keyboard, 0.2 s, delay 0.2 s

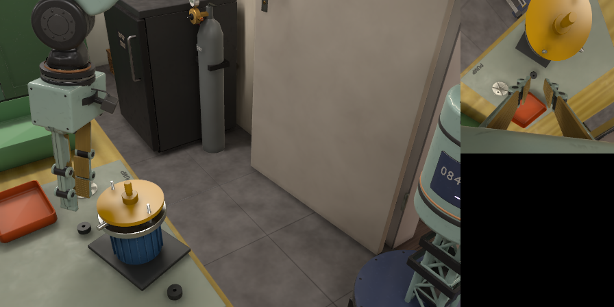R -310 547 657, -12 99 -11, -24 -14 -96, 38. Camera 671, 0 57 82, 100 0 0

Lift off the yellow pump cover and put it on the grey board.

> d11 r28 s2 k8 e17
